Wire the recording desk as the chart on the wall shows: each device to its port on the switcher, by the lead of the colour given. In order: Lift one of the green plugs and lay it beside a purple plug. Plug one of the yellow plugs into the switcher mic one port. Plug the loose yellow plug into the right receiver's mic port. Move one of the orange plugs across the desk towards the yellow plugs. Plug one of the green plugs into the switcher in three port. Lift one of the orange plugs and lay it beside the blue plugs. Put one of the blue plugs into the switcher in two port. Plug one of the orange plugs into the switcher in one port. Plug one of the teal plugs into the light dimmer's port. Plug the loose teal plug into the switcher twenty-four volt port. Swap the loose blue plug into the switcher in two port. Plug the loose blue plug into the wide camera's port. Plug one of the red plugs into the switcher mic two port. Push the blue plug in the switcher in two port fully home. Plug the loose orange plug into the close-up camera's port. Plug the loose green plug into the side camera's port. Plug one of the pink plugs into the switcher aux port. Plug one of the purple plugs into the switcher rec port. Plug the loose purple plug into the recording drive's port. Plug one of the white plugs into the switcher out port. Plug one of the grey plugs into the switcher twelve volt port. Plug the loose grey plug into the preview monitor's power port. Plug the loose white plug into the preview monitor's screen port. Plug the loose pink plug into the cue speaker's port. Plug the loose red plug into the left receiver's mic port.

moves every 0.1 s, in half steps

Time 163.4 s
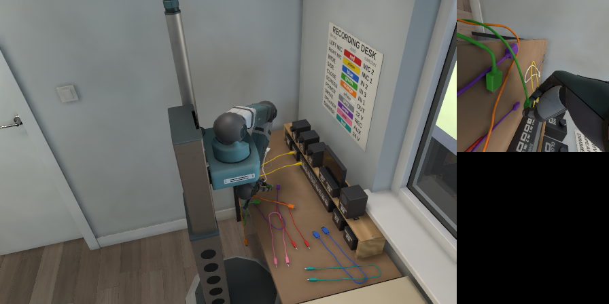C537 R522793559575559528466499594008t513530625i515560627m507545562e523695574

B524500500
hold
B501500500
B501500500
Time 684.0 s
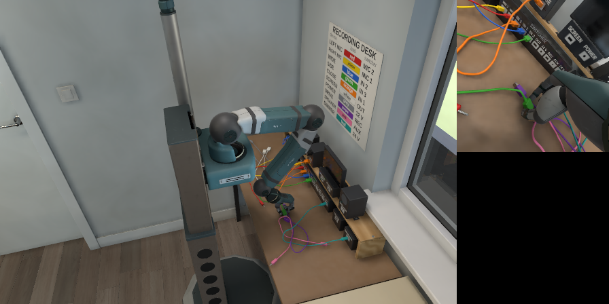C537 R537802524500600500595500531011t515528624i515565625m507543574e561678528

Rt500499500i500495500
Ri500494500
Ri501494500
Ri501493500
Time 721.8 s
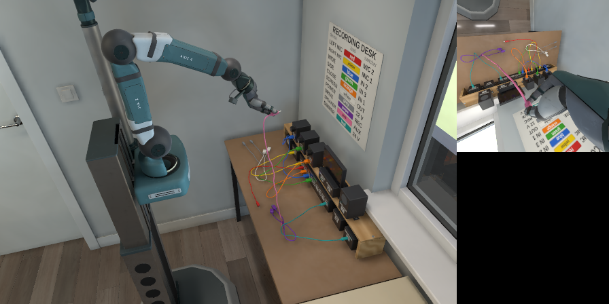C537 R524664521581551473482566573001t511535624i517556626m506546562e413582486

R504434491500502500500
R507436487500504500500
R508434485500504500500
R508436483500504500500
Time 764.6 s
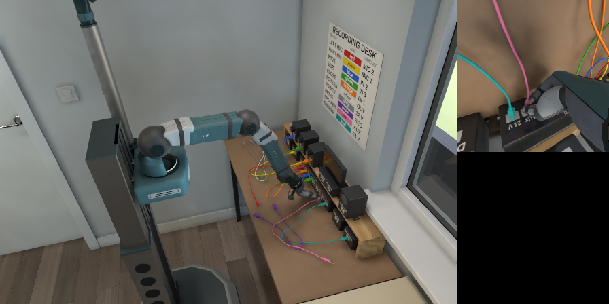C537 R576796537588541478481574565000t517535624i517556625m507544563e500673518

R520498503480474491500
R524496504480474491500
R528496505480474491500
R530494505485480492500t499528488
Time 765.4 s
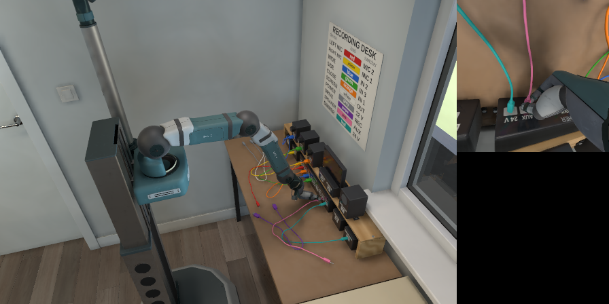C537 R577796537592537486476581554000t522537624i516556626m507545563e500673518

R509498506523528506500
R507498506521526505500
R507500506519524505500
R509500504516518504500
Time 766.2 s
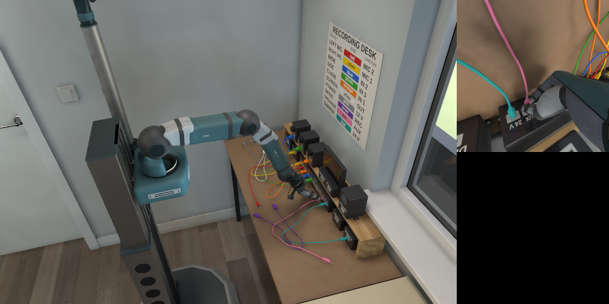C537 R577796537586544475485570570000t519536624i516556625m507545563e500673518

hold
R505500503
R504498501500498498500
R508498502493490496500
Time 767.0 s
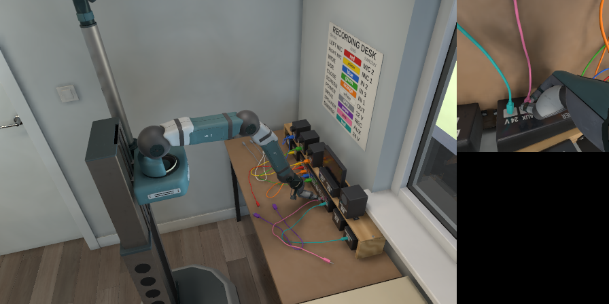C537 R577796537592537485476580555000t523537624i516556625m507545563e500673518

R526494502481476491500
R526494502489484493500t495527488i505472486
R524494504497496495500
R519496505509510498500
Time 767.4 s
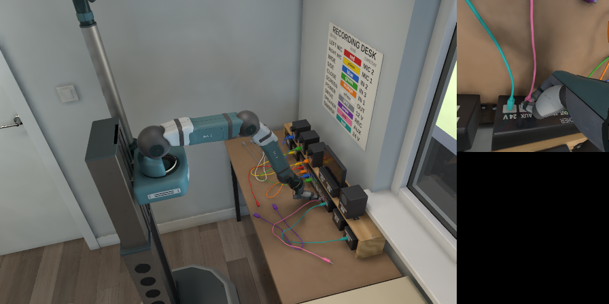C537 R578796537593535490474584548000t525539623i516557626m507545563e500673518

R513496505518522502500
R509498506521526505500
R505500505523528506500
R505500503521526505500
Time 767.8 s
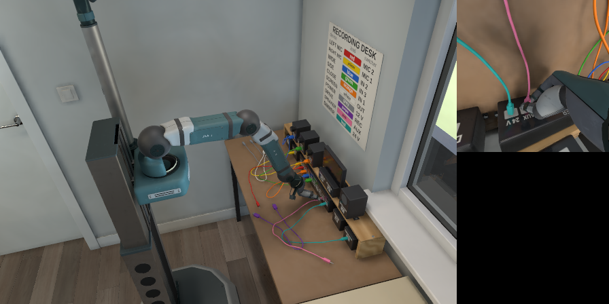C537 R577796537589541479481574564000t522537624i516557626m507545563e500673518

R507500504518522504500
R506500501510514502500
R506502501504506501500t499527487i505472486
hold
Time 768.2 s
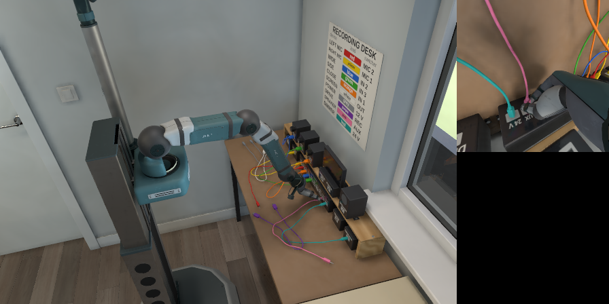C537 R577796537586544475485570570000t521536624i516556626m507545563e500672518

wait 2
R504500501t500528487i505474487
R504500499498498500500
R508500500493490496500
R513500499485482492500
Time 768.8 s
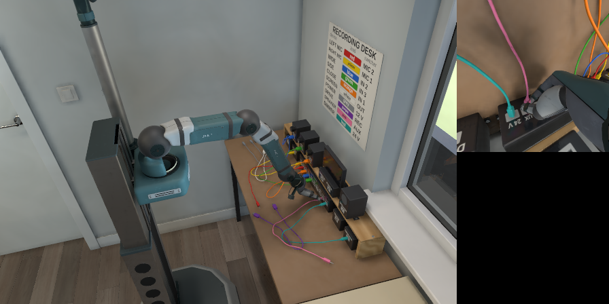C537 R578796537587543476483571568000t522536624i516556625m507545563e500673518

R516498500481476491500
R521498499480474491500
R525498500480474491500
R527496500481476491500t495526488i505472486
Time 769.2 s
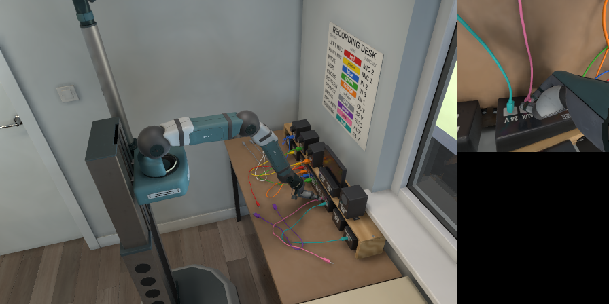C537 R578796537592536487476581553000t525538623i516556625m507545563e500674518

R526496502489486493500
hold
R520496503508510500500
R516496504518522502500
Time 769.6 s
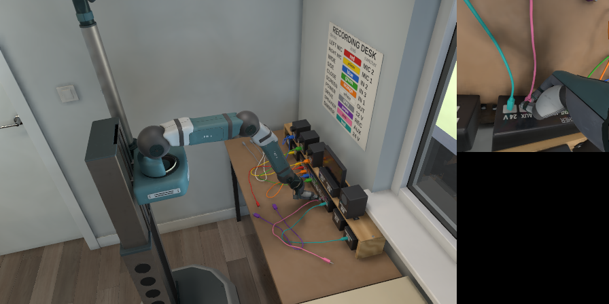C537 R578796537593535490474584548000t525539623i516557626m507545563e500674518

R509498504521528505500
R505498503523528506500
R505498503521526505500
R508500502518522504500
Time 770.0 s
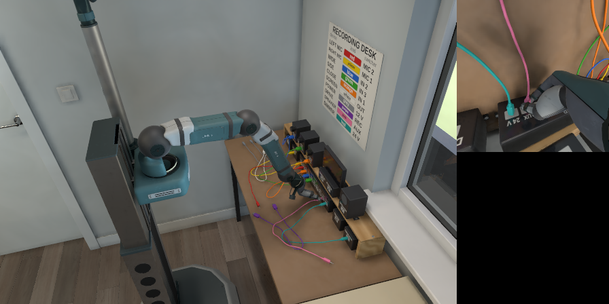C537 R578796537588542477482573566000t522537624i517557626m507545563e500673518

R508500502510512502500
Rt499527488i505472486
hold
hold
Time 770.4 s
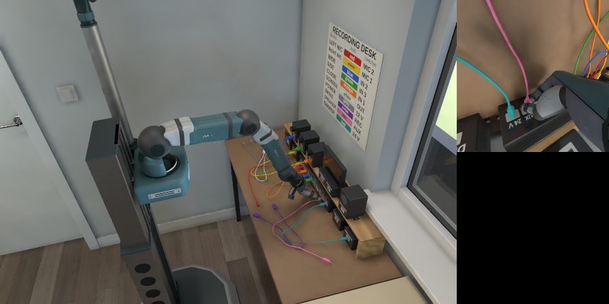C537 R578796537586544475484570570000t521537624i516556626m507545563e500673518

hold
Rt500515495i503486495
Rt500501500i500500501
Rt500498500i500502500
Rt500496499i499504499
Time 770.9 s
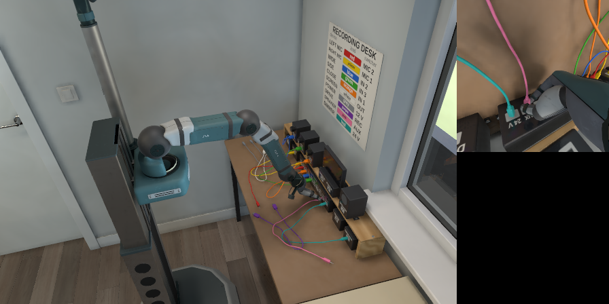C537 R578796537586544475485570570003t522534624i516558626m507545563e500673518

Rt499496499i499504499
hold
hold
Rt497500501i500501500m500498503
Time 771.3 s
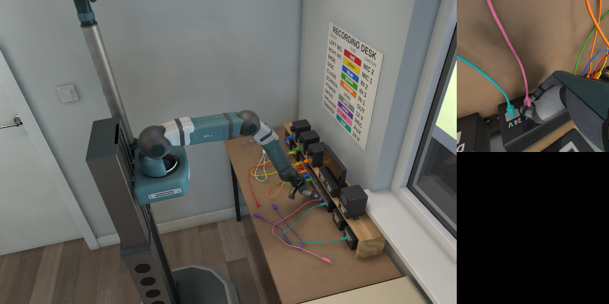C537 R578796537586544475485570570008t521531623i515562625m507545563e500673518

R496492501t496500501i500501500m500499507
R487480503t496500501
R479466501t497500500m500500504
R478454499t498500500m500500502
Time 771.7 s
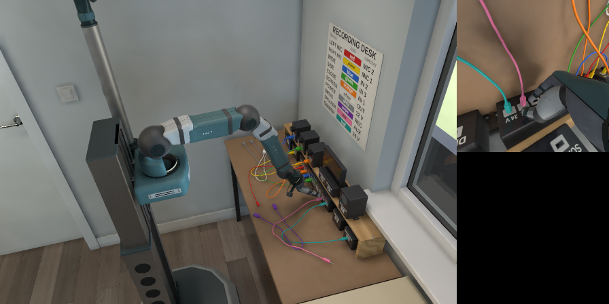C537 R575791538586544475485570570008t517531624i515563626m507543570e500668519

R481460495500500500500t498500500m499500502
Rm499500502
R499496498m500500502
Rm500500502
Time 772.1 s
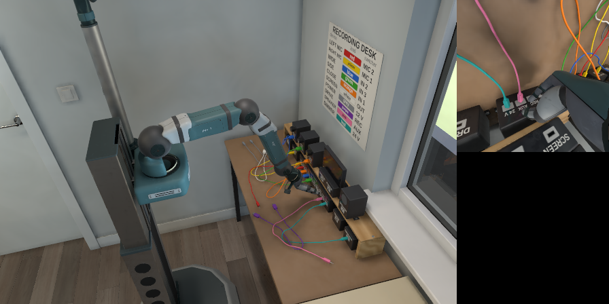C537 R574787537586544475485569570008t515531624i515563626m506543572e500661519

Rm500500502
Rm500501502
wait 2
R479484493
R459468484
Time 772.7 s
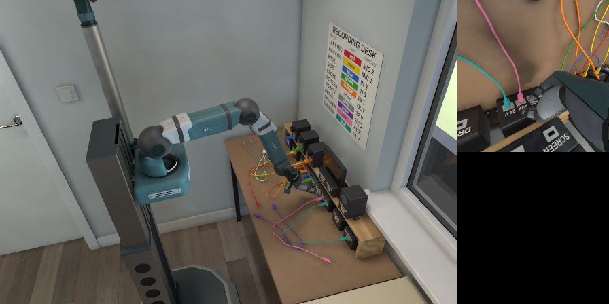C537 R572786537586544475484569570008t515531624i515563626m506544574e499660519

R446460458500504500500
R444464433500508500500
R444468417500512500500
R445470413500512500500
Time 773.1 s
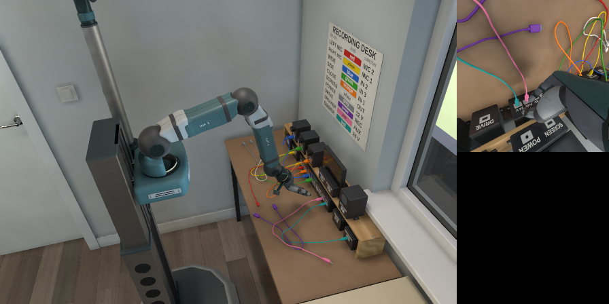C537 R560778525585544471488569571008t515531624i515563626m506544574e499647515

R446470409500514500500
R446472409500516500500
R446472407500516500500
R446472407500518500500
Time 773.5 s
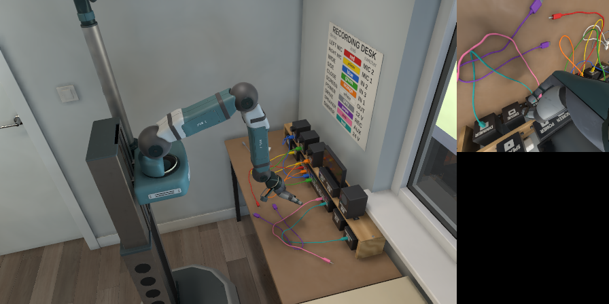C537 R548772507581544462496569572008t515531624i515563626m506544574e499639505

R446470409500518500500
R446472409500518500500
R446472407500520500500
R448472407500522500500
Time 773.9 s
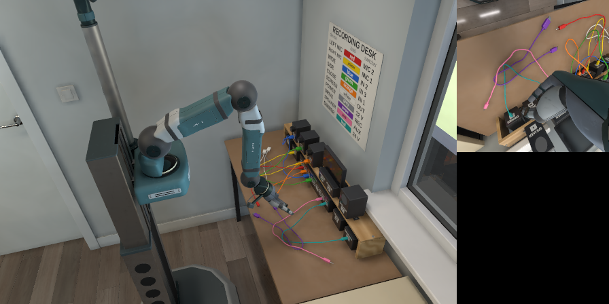C537 R536766488575544451506569572008t515531624i515563626m506544574e497632494

R453474415500520500500
R457476424500518500500
R465482440500516500500
R475488457500512500500
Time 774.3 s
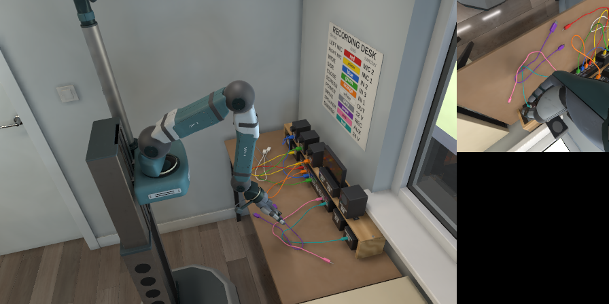C537 R527761474569544443514569571008t515531624i515563626m506544574e495627484

R487494476
hold
R501500496
hold
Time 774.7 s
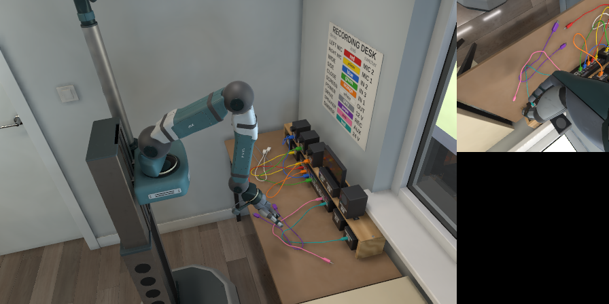C537 R525760470567544440517569570008t515531624i515563626m506544574e495626482

hold
hold
B500500502
B500500508
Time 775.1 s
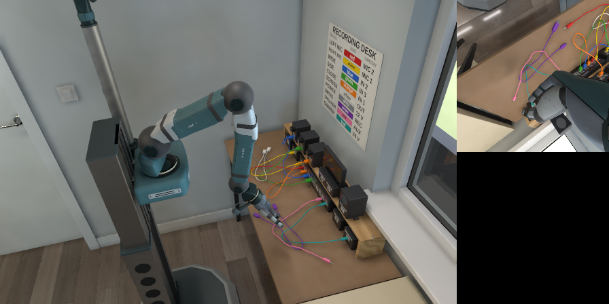C537 R525760470567544440517569570008t515531624i515563626m506544574e495626482

B500500517
B500500526
R499500502 B500500534
B500500542
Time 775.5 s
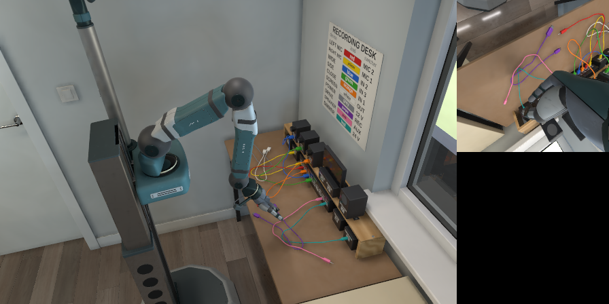C537 R526760480571544446511569571008t515531624i515563626m506544574e495626488

B500500550
B500500557
B500500564
R499500502 B500500569
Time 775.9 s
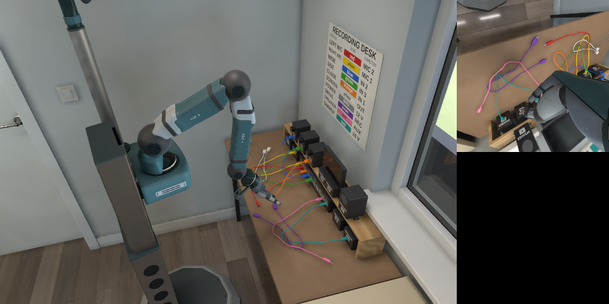C537 R525760501580544459498569572008t515531624i515563626m506544574e493626503

B500500574
B500500578
B500500581
B500500583
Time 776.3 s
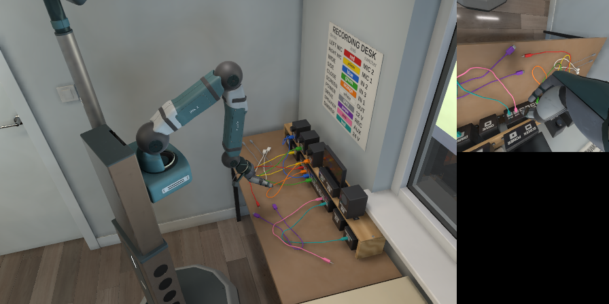C537 R518760528587544478482569570008t515531624i515563626m506544574e487626522

B500500585
B500500584
B500500584
B500500583
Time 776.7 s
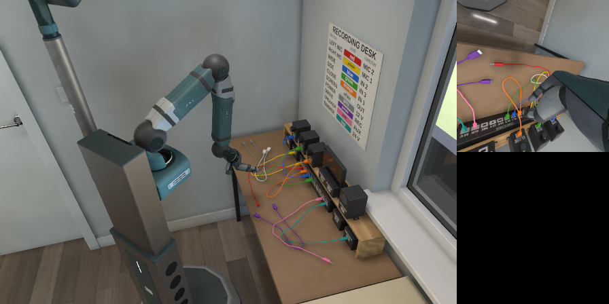C537 R504760555590544501465569563008t515531624i515563626m506544574e475626541

B500500581
B500500577
B500500573
B500500567
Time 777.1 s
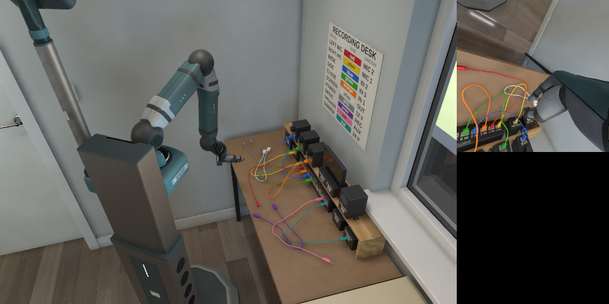C537 R486760575587544520452569554008t515531624i515563626m506544574e461626556

B500500561
B500500555
B500500548
B500500540
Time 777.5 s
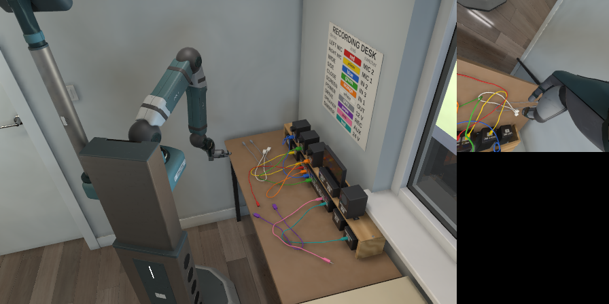C537 R471760587583544534444569546008t515531624i515563626m506544574e449626564

R502500500 B500500531
B500500522
B500500514
B501500506
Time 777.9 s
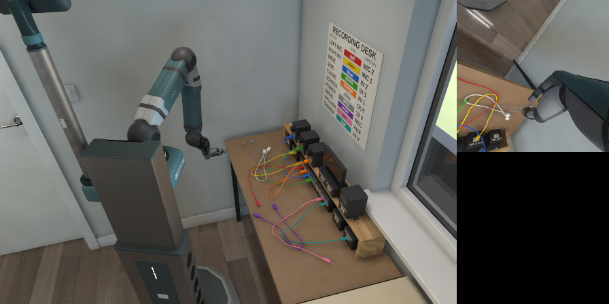C537 R466760590581544538442569543008t515531624i515563626m506544574e443626567

B507500501
R502500500 B518500499
B532500498
B543500498
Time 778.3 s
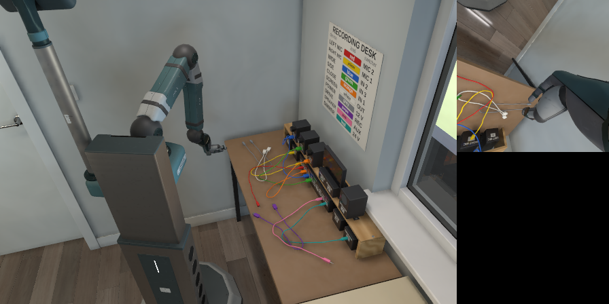C537 R468760599581544538442569543008t515531624i515563626m506544574e444626574

R501502504 B552500499
B559500499
B565500499
B566500499
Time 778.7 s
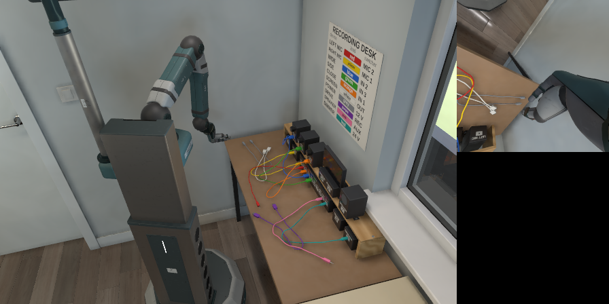C537 R472760624581544538442569543008t515531624i515563626m506544574e449626597

B565500499
B562500499
B556500499
B548500499
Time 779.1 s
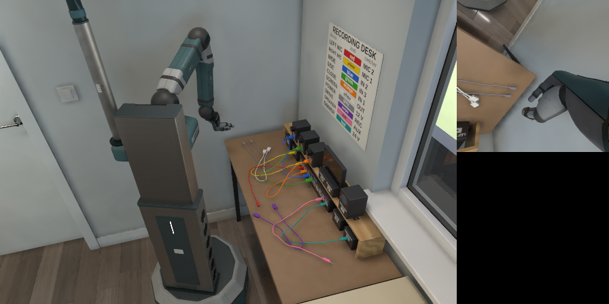C537 R477760649581544538442569543008t515531624i515563626m506544574e454626623

B537500499
B526500499
B513500500
B504500498
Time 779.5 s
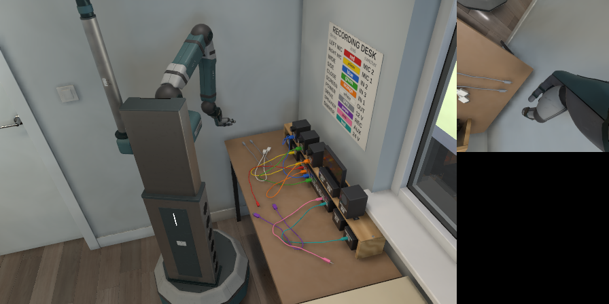C537 R479760658581544538442569543008t515531624i515563626m506544574e456626635

B501500491
B503500482
B505500473
B507500465
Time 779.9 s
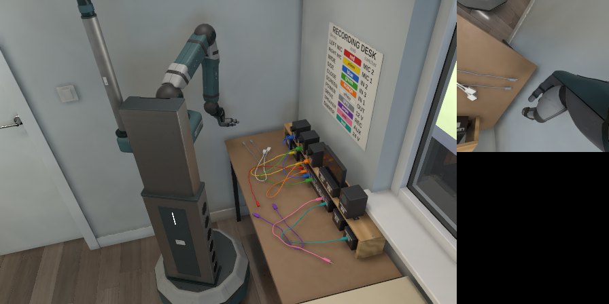C537 R485760656583544533445569546008t515531624i515563626m506544574e460626634

R502500500500500500500 B509500456
B511499449
R502500499 B512499442
B514499437
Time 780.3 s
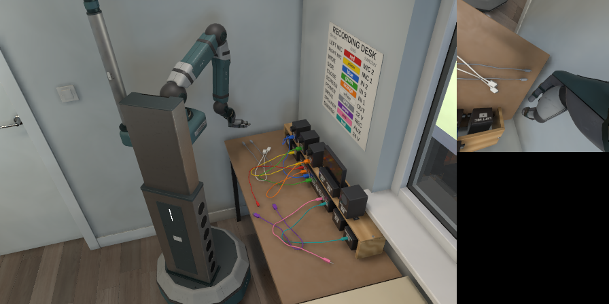C537 R502760648588544519453570554008t515531624i515563626m506544574e472626631

B515499431
B516499426
B516499422
B517499419
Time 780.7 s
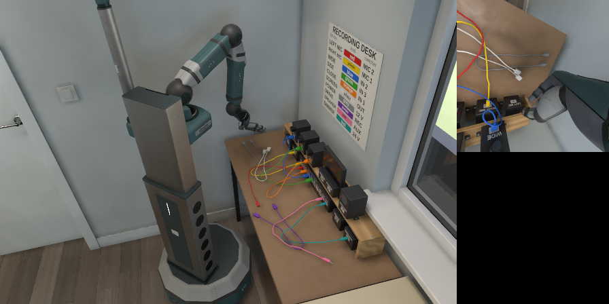C537 R522760634590544500466570563008t515531624i515563626m506544574e489626624

B517499417
B518498414
R502500499 B518498414
B518498416
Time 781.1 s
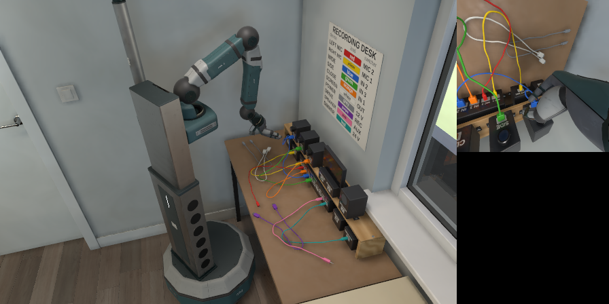C537 R542760612587544477483570570008t515531624i515563626m506544574e507626611

B518498418
B517498419
B516499423
B515499428
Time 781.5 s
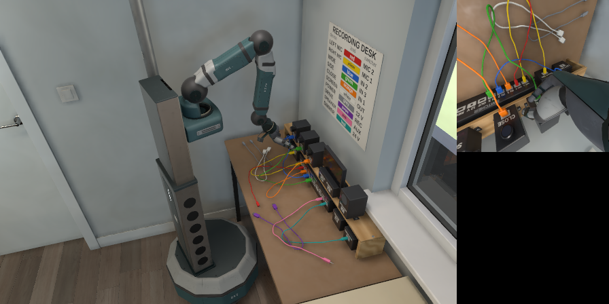C537 R553760592580544460498570572008t515531624i515563626m506544574e520626595

B515499432
B513499437
R500500500 B512499443
B510499450
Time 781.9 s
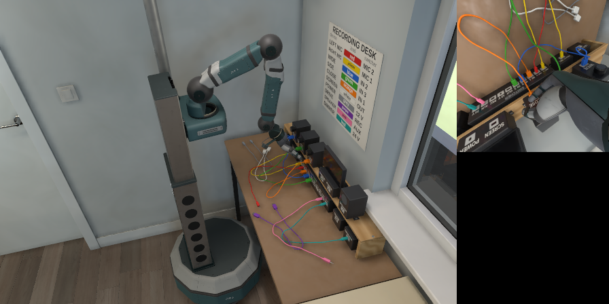C537 R559760569570544444512570571008t515531624i515563626m506544574e528626581

B509499457
B507499466
R499500502 B506499474
B504499483
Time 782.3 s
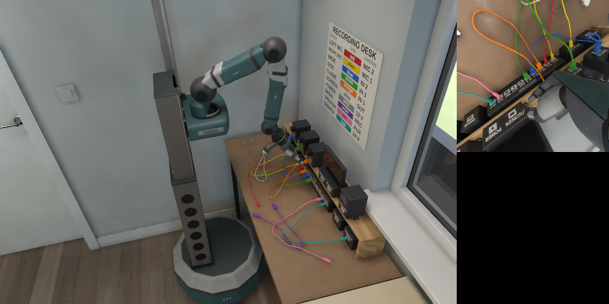C537 R561760559565544438519569569008t515531624i515563626m506544574e531626572

B502499492
hold
hold
R475500495502504498500 B500500500
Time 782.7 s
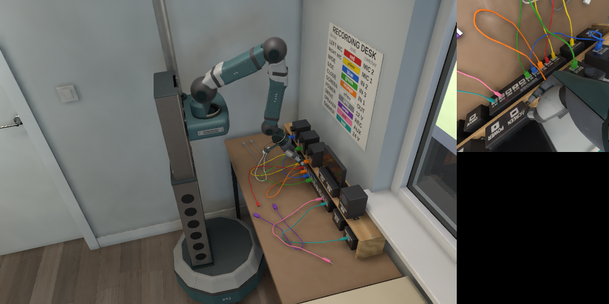C537 R561760558564544437520569569008t515531624i515563626m506544574e531626571

R453500488504510499500
R454502487511520496500
R468502485518528493500
R478502485520530490500
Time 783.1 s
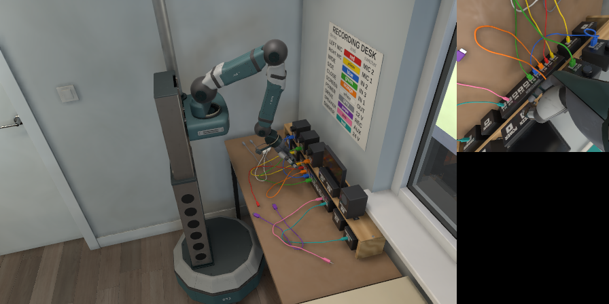C537 R552760555555548432533562571008t515531624i515563626m506544574e531627568

R482502486520530490500
R484502487520532490500
R487502485522532490500
R486504487520530490500
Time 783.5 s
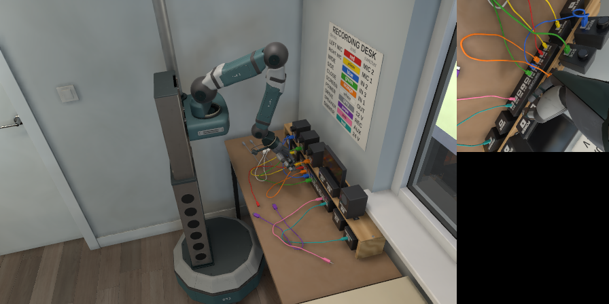C537 R548761552543556429554547570008t515531624i515563626m506544574e532629565

R486504487520530490500
R486504487520530490500
R486504487520530490500
R486504487521530488500
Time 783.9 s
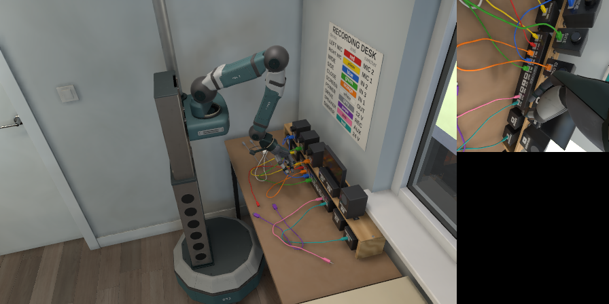C537 R545762549532564430571532562008t515531624i515563626m506544574e532631561

R487506485521528488500
R487506485519528487500
R485506485521528488500
R484508487521528488500
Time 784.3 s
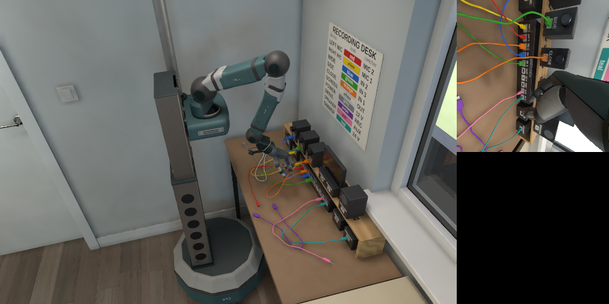C537 R542764547524572434586516549008t515531624i515563626m506544574e532634557

R487508485521528488500
R487508485521528488500
R485510485521528488500
R485510485519528486500
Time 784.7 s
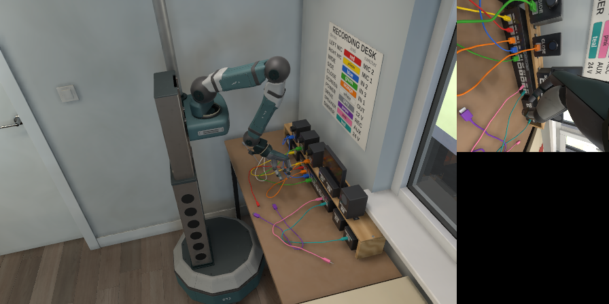C537 R539766544518578441594504534008t515531624i515563626m506544574e532638552

R485510485519528486500
R485510485521528486500
R485512485521528486500
R485512485520528484500
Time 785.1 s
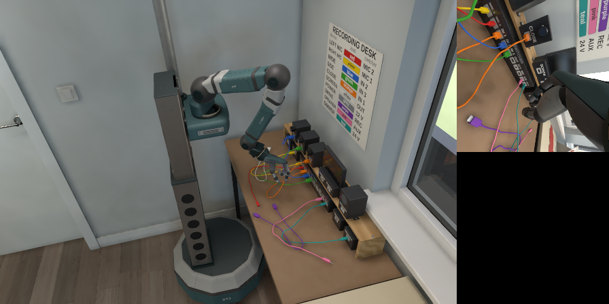C537 R535769541515586451599489510008t515531624i515563626m506544574e531643547

R485510485518526483500
R488508487515522487500
R489506492512516492500
R495504495507508495500
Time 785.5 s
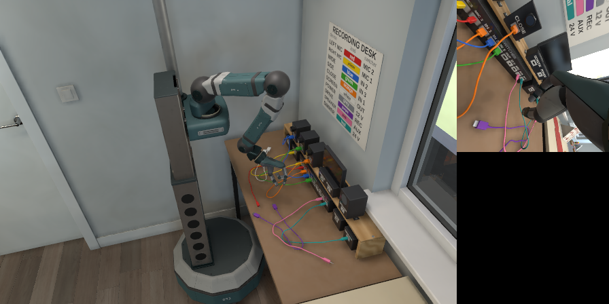C537 R533770539516589457598480494008t515531624i515563626m506544574e530648542

hold
R498500500500500500500
hold
B501500500
